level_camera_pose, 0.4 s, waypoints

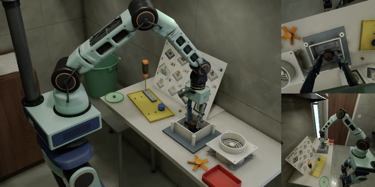R 240 876 1148, 0 100 0, -63 0 78, 50. Base. Camera 955, 0 54 84, 100 0 0
R560719537500600500437500578050 B500500500

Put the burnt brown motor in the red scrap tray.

R560720537500600500437500578050
